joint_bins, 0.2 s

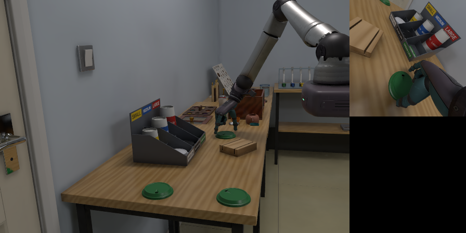R joints 59 62 21 96 -140 -30 54, 462 -225 32, 0 0 -100, 76 65 0, 61, tips 15 -5 124, 15 99 125, 6 43 74, -10 40 66, -21 40 59. Torso joints 762. Base. Camera 229 1168 427, 31 -92 -22, -95 -31 -5

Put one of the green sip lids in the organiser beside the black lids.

128 131 128 127 129 129 126 163 128 128 128 128 128 128 128 128 128 128 128 128 128 128 128 128 128 128 128
